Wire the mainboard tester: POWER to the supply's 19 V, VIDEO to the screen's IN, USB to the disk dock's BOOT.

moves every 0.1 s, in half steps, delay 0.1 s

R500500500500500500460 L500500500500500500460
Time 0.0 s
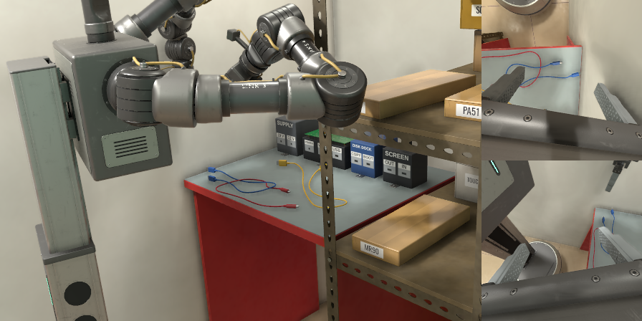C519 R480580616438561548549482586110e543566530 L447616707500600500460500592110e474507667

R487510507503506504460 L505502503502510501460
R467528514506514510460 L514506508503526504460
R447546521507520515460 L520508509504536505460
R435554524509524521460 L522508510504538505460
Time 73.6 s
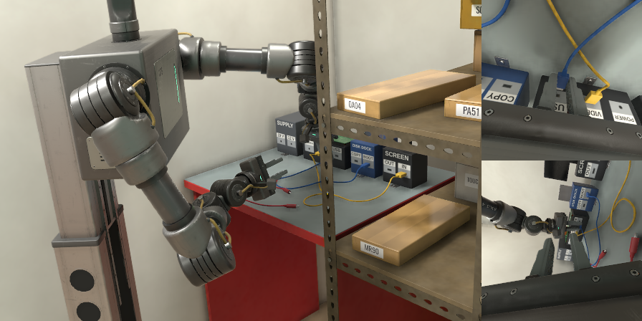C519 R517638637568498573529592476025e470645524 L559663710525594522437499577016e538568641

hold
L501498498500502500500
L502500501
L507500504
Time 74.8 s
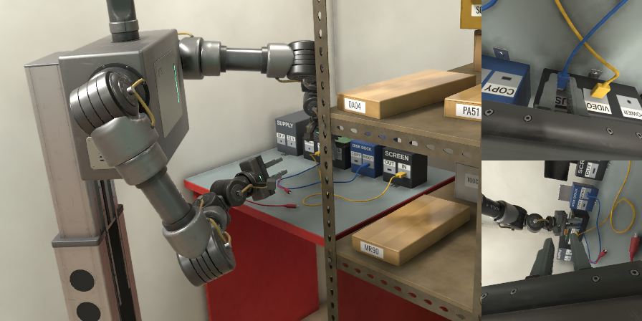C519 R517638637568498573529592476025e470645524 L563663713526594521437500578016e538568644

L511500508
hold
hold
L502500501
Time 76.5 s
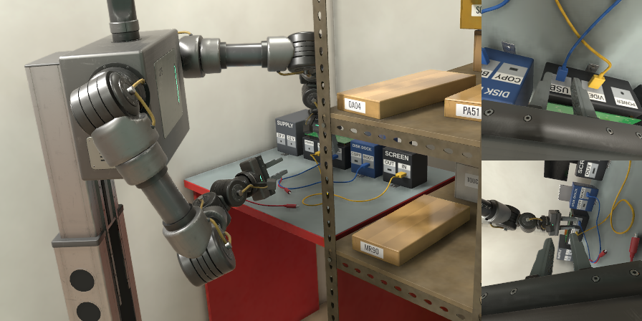C519 R517638637568498573529592476025e470645524 L561655712525595520435501576031e538562643

L461478467480468507500
L456490464480468507500
L453498461480468507500
L452502462480468507500
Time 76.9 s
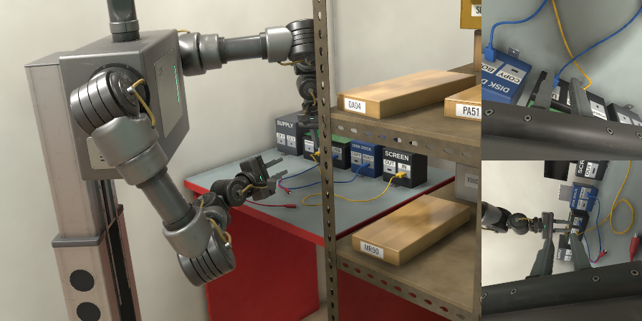C519 R517638637568498573529592476025e470645524 L553651705516598511419507558025e538554643

L452504462480466507500e499482513
L452506462480466507500e499480513
L454508463480468507500
L452508462480468507500
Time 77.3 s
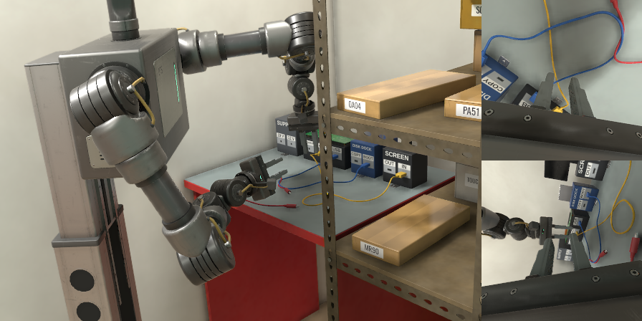C519 R517638637568498573529592476025e470644524 L542652697510600500407509535025e538550645

L455506462481468506500
L453508461481468506500
L453510461481468506500
L455512462481468506500
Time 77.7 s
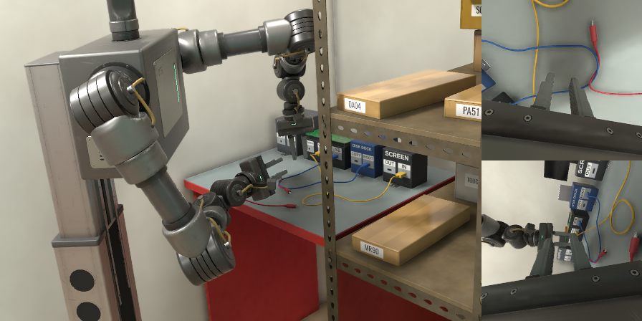C519 R517638637568498573529592476025e470644524 L533653688507599488401509511025e538549648

L457512463481468506500
L458516461481468506500
L463522459481468506500
L470528463482468504500
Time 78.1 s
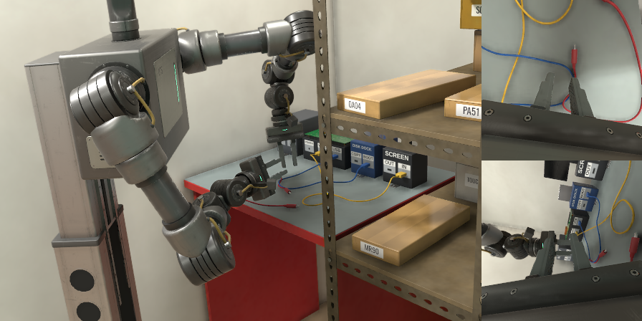C519 R517638637568498573529592476025e470644524 L524657680508597477401505487025e538551653

L482534467482470504500e497526539
L491530479487478502500e497524530
L499514490493488501500
hold
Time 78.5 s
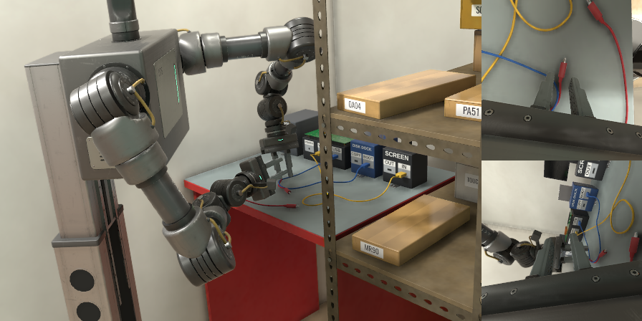C519 R517638637568498573529592475025e470645524 L520663675511594468405500468025e537556660

L498500499500500500500
hold
L502508496
L503524490
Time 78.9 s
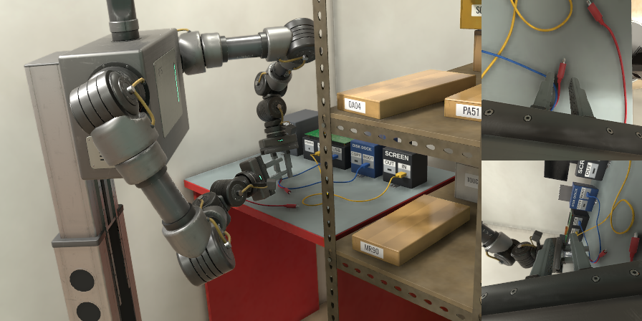C519 R517638637568498573529592476025e470645524 L520663674511594468405500467025e537557661

L502536488500502500500
L502536488
L504530489
L503524490
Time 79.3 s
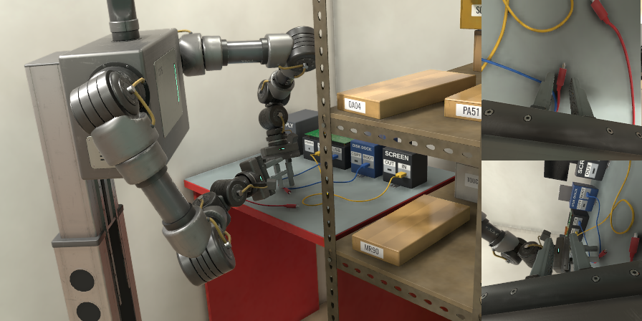C519 R517638637568498573529592476025e470645524 L521670672511594467405500468025e537562659

L501516494
hold
hold
hold
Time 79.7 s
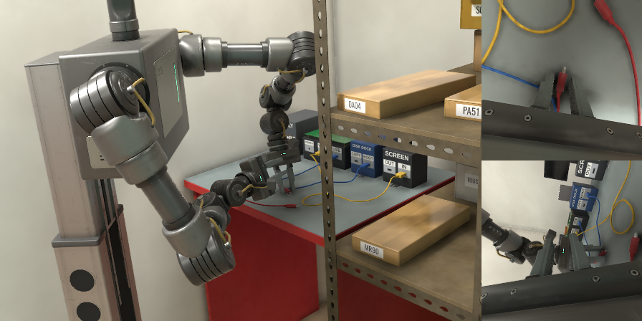C519 R517638637568498573529592476025e470645524 L521673671511594468405500468025e537565658

L500500500500500500475
hold
hold
hold
hold
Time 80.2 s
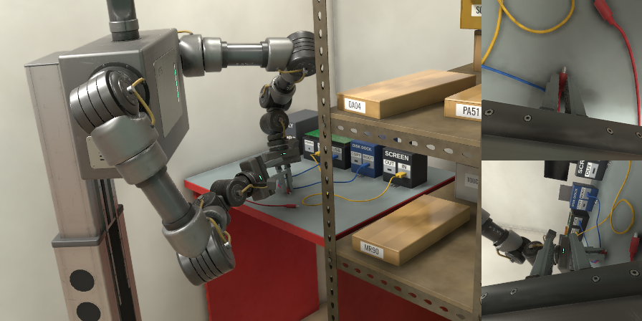C519 R517638637568498573529592476025e470645524 L521673671511594467405500468010e537565658

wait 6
L502500501
hold
hold
hold
L510476515499490502500
L522452530499480502500
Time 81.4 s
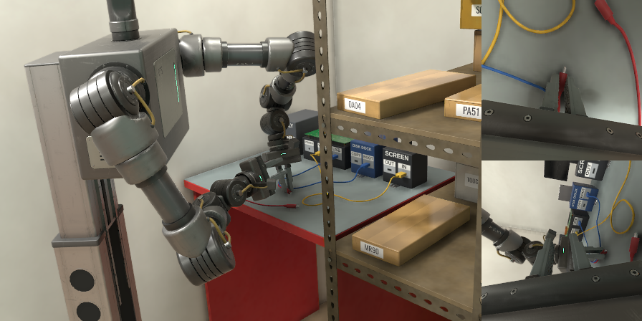C519 R517638637568498573529592476025e470645524 L522673671511594467405500468010e537565658

L531438540498474504500
L532438541498470504500
R497496494 L525446537499466502500
R495494488502500501500 L519458531503462499500
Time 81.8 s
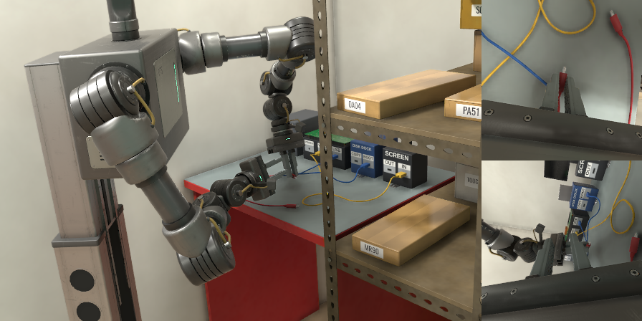C519 R517638637568498573529592476025e470645524 L527661678515594469412498452010e537555662

R493494485504498502500 L517470532503462499500e494464515
R493494485 L517478536501462498500e494472519
R493496485502498501500 L520484543501460498500e493480526
R493496485 L520490547501460498500
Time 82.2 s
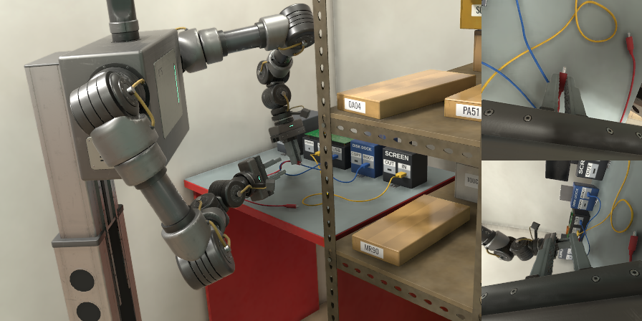C519 R516637634567497574528593477025e469645521 L531654685523594475429499430010e536547666

R492498486503500499500 L518494546503462499500
R493498485503500499500 L516494545503462499500
R493494485 L516494545501460498500
R495492484502500501500 L515496547501460498500
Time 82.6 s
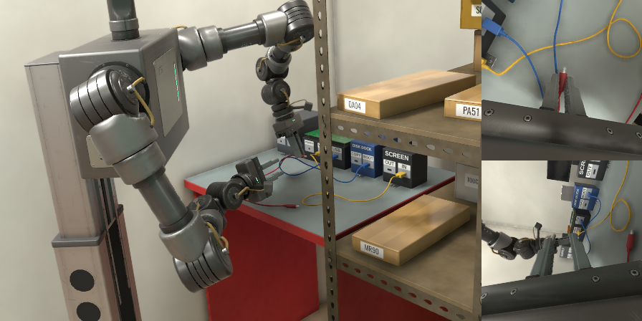C519 R514637631567496574529593479025e468645517 L535653695530594483452500412010e535545669

R496492486 L514500549501460498500
R498490487 L512502550503462499500
R498490487 L512502550502460501500
R499488486 L509502550500460500500
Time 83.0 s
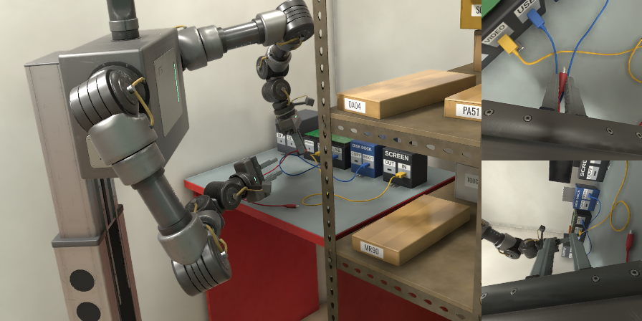C519 R513635628567496574528594479025e468645514 L538652706534594493479500402010e534545672

R501486487 L505504549501462498500
R501486489 L503508549501462498500
R500486491498500499500 L500510550500460500500
R501486489 L496512548500460500500e496504511
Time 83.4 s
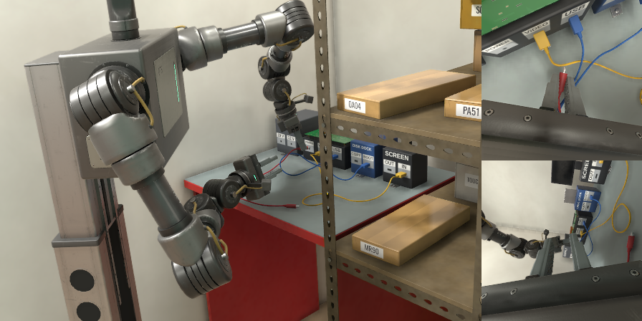C519 R513632625567496574528594479025e468645512 L539653716535594503507500400010e534546674

R501484489498500499500 L491514545502460501500
R501486489 L484516541502460501500
R501484489498502499500 L479522539500460500500
R501486489 L477528533500462500500
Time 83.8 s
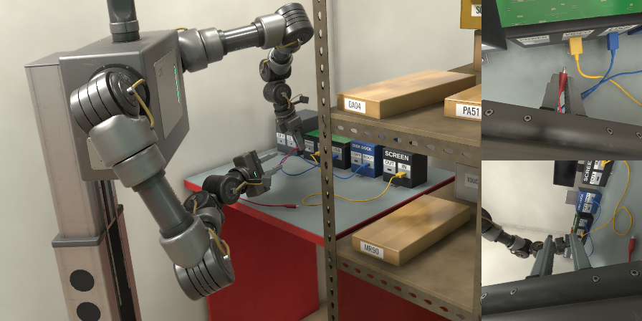C519 R514629623567497574529593478025e470645511 L538656726532594513536500407010e533548677

R499488490496502498500 L488528530500462500500
R500490488 L503524527500464500500
L507514515502478501500
R500498496
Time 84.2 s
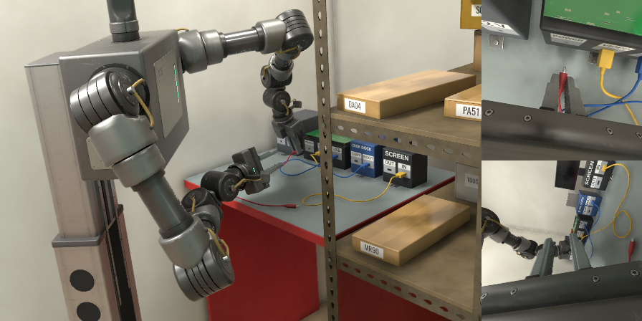C519 R514627621568498573529592476025e469645509 L536662733528594521560500420010e533553678

hold
hold
L499500502
R500500500499500502500
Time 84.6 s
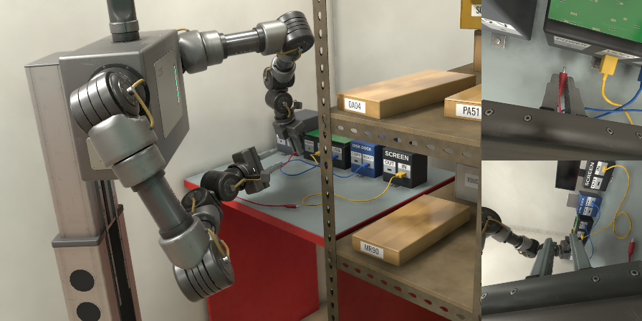C519 R514626620568498573529592476025e469645509 L536663733527594522563501422010e533553677

L506500506
L517500511
L521500516
L520500518500498500500
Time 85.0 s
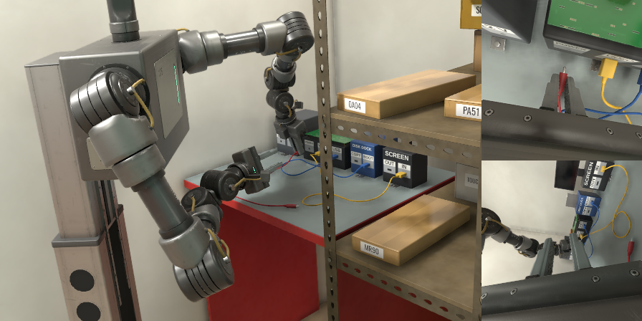C519 R514627620568499573529593475025e469645509 L537663734527594522563501422010e533554677

L516500513
L511500508
L510498508
L508498507
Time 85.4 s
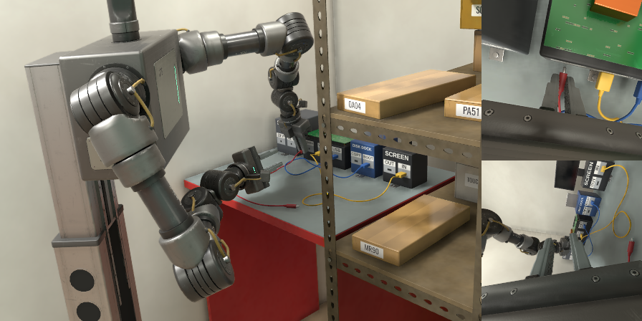C519 R514627620568499573529593475025e469645509 L541663737526594522563501423010e533554678

L508500507
L508500507
L510500508
L510500510
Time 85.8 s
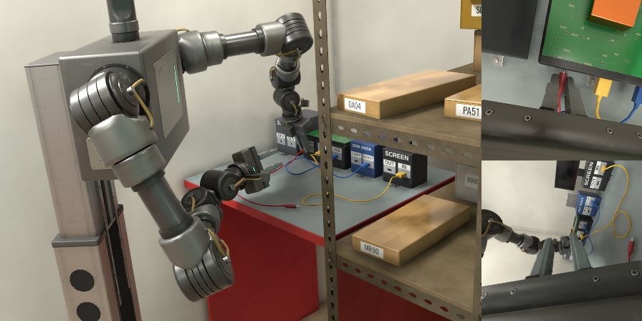C519 R514626620568498573529593475025e469645509 L543663739526594522563501423010e533554679

L510500510
hold
hold
L502500501
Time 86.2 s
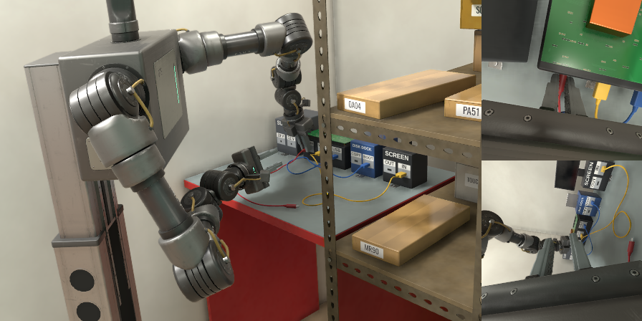C519 R514626620568498573529593475025e469645509 L544663740526594522563500423010e532555680

L500500500500500500500
Le497490505
hold
hold
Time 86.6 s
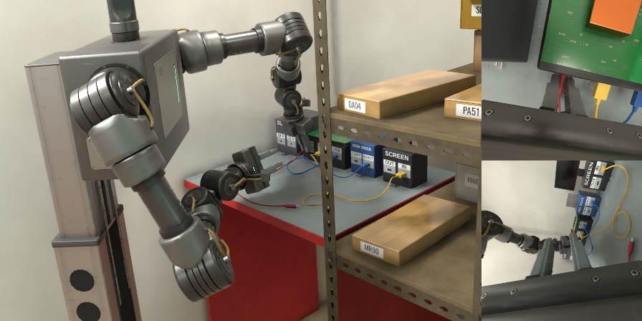C519 R514626620568498573529593475025e469645509 L544663740526594522563501423010e532554680

hold
L500500500500500500515
hold
hold
hold
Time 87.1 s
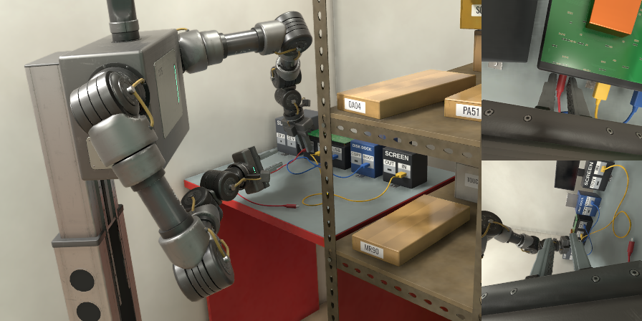C519 R514627620568499573529593475025e469645509 L544663740526594522563500423025e532554681

L499496497
L492474493
L485450485497502501500
L479444475493512505500
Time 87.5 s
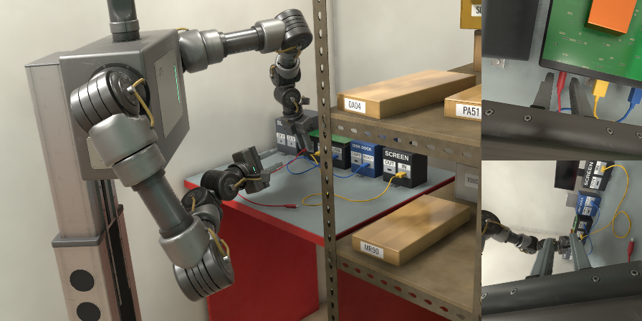C519 R514627621568499573529593475025e469645509 L543660739526594522563500422025e532552680

L476452464486524508500
L472460455482530508500
L471466450480532507500
L467470443480532507500
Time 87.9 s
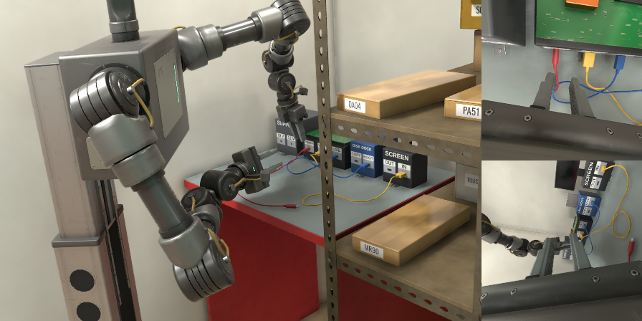C519 R514626620568498573529593475025e469645509 L537650731524597508550495413025e531542680

L465470435480532507500
L464472428480532507500
L464474423481532506500
L462478415480534503500
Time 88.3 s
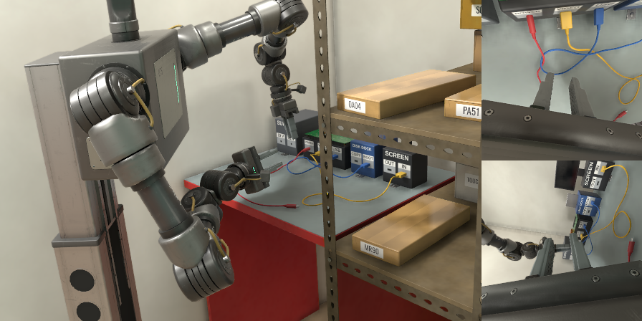C519 R514626620568498573529593475025e469645509 L530644717519598490529485405025e530536680

L460480410480532503500e499478486
L460484403483532502500e501478478
L461486396485532499500e506486469
L463494393487530495500e510496465
